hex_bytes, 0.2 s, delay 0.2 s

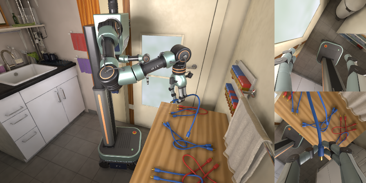R 195 397 592, 6 100 2, 45 -1 -89, 9, tips 0 -13 144, 12 12 147, -12 15 146. L 83 631 1309, 0 100 0, 16 0 -99, 126, tips 0 75 145, 12 -74 147, -12 -74 147. Base. Camera 1523, -1 51 86, 100 2 0

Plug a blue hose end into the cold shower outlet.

78080388581079F800FFF800800800800800800800800800800800800800800800000800800800800800800800800800800800800
